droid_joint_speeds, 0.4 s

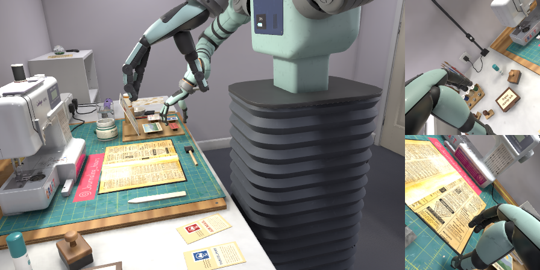R joints 22 64 -63 133 29 -83 105, 325 -221 86, 0 0 -100, 100 2 0, 52, tips 13 7 105, 18 72 106, 4 72 105. L joints -11 101 14 124 92 -63 59, 402 391 329, 0 0 -100, -100 0 0, 81, tips 13 10 103, 18 -89 104, 3 -89 105. Torso joints 311. Base. Camera 446 818 416, -19 -92 -35, -97 22 -4

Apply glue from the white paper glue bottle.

[0.02, 0.72, 0.15, -0.14, 0.08, 0.95, -0.32, 0.35, 0.000, 0.000, 0.000, 0.000, 0.000, 0.000, 0.000, 0.000, 0.000, 0.01, 0.01, -0.02, 0.00, -0.01, 0.02, 0.00, 0.00, 0.000, 0.000, 0.000, 0.000, 0.000, 0.000, 0.000, 0.000, 0.000, 0.002, 0.000, 0.000, 0.000]
